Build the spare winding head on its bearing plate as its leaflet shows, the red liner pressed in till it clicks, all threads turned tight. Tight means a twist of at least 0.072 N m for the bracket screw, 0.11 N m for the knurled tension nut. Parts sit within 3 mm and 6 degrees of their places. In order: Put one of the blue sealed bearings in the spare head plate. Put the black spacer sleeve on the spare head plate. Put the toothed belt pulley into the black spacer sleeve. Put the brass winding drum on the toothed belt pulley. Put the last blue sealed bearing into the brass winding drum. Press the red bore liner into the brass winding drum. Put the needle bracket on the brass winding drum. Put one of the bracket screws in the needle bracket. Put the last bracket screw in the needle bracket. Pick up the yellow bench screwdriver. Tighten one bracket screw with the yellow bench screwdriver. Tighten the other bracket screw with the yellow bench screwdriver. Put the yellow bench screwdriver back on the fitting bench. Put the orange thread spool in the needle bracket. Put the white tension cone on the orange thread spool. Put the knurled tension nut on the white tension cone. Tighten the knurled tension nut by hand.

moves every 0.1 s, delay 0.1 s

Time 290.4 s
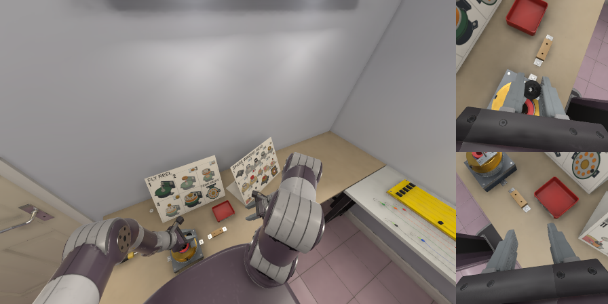C544 R523693337438579503506500600050e549581317 L454701317543581540567500426026e433588274

L500499499
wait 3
L500501499e499501504
L500503499e499503506
L500504499e499504506
L500505499e499505505
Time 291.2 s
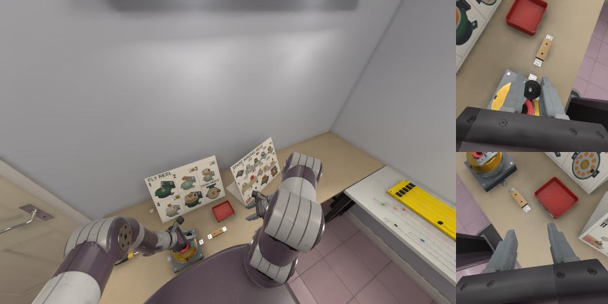C544 R523693337438579503506500600050e549581317 L454702317544581539567500426026e433589276

L500505499e499505505
L499505499e499505505
L499505499e498504506
L500499499e500500499
hold
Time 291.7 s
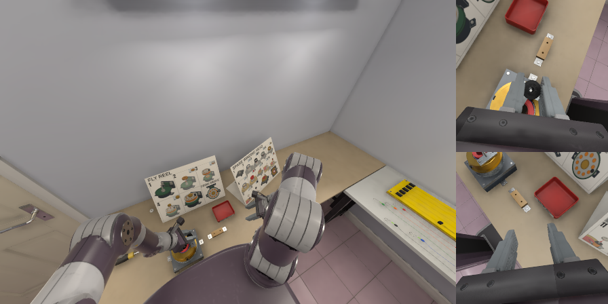C544 R523693337438579503506500600050e549582318 L454704317544581540567500426026e432590278

hold
hold
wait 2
L499499499
L499498500
hold
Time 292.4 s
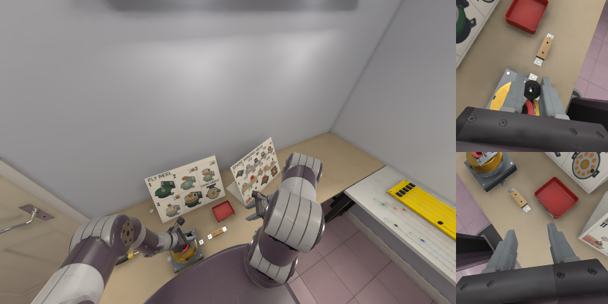C544 R523693337438579503506500600050e549581317 L454703317543581539567500426026e432590277

hold
hold
L499501499e499501503
L499503499e498502506
L500505500e498504506
L500505500e499504505
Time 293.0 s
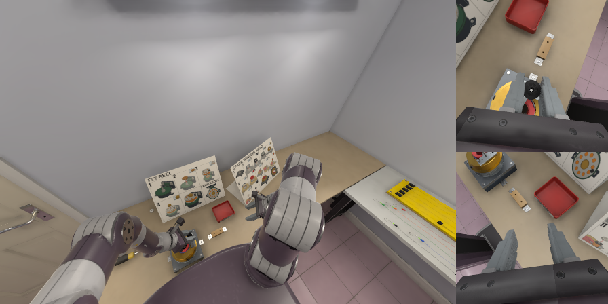C544 R523694337438579503506500600050e549582317 L454705317544581539567500426026e432591279

L500505500e499504505
L500505500e498504506
L500505500e498504506
L499505500e498504505
L499505500e499505504
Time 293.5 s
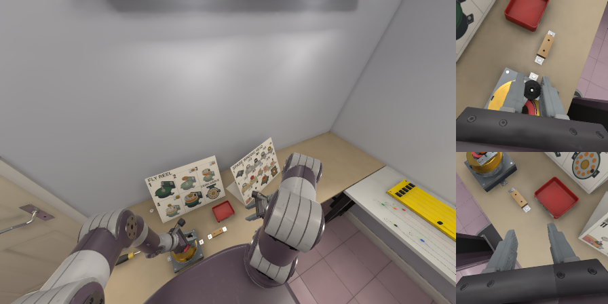C544 R523694337438579503506500600050e549582317 L454708317544581539567500426026e431593282

L500505500e499505504
L500505500
L500505500
L500504500
hold
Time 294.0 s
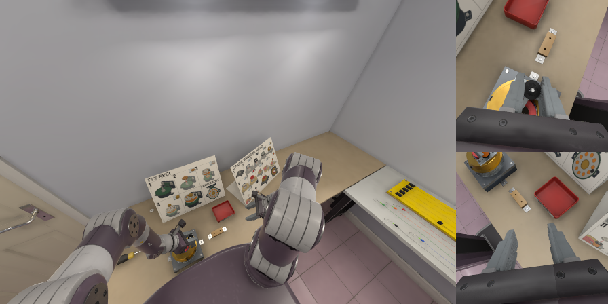C544 R523693337438579503506500600050e549582317 L454710317543581539567500426026e431595284

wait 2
L499501499
L499502499
L500504499
L500504499
L499499499
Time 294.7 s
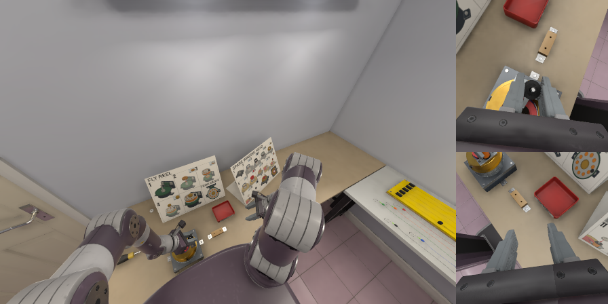C544 R523693337438579503506500600050e549582317 L454712317543581540567500426026e431597284

hold
hold
hold
hold
hold
L500499499500500500514
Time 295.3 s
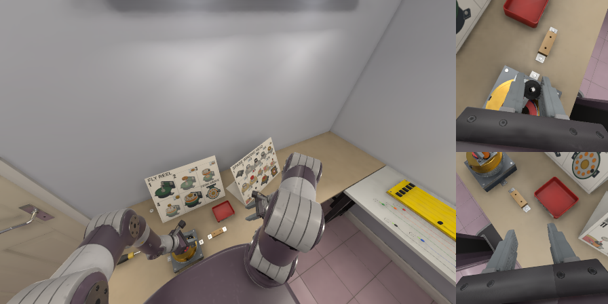C544 R523693337438579503506500600050e549582317 L454711316543581540567500426026e431596283

hold
hold
hold
L500497499
L500488499
L498479499
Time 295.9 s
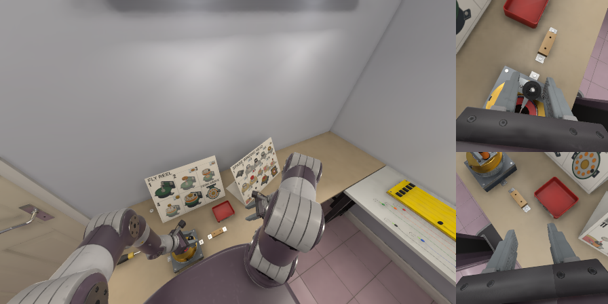C544 R523693337438579503506500600050e549582317 L454709316543581539567500426040e431594283

L493473499500499500500
L484474500500498500500
L468481501500495500500
L453489501500494499497
L445493501500493499500
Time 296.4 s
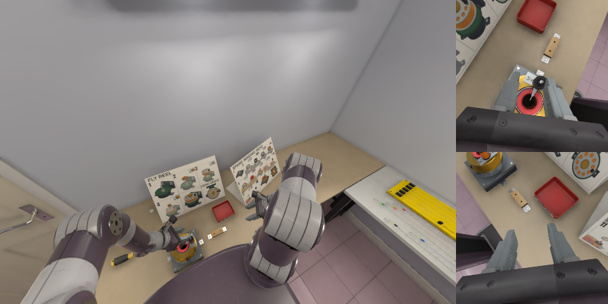C544 R523693337438579503506500600050e549582317 L441698317541581542572500430037e423584279

L443493501499492500500
L444493501499492501500
L444493502500492501500
L444494503500492501500
L445498508500491500500
